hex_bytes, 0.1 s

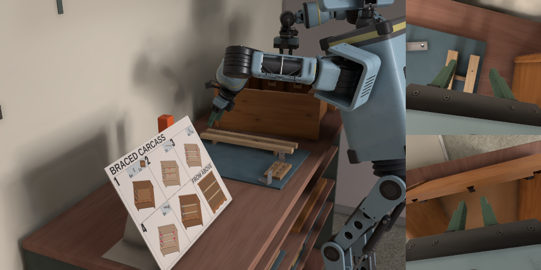R 381 528 2278, -1 100 0, 91 1 -41, 28. L 31 665 1871, -39 90 21, 47 0 88, 66. Base. Camera 750, -1 36 93, 100 2 0

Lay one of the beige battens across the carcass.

800800800800800800BE97F280A82780E8017E4A95800800800
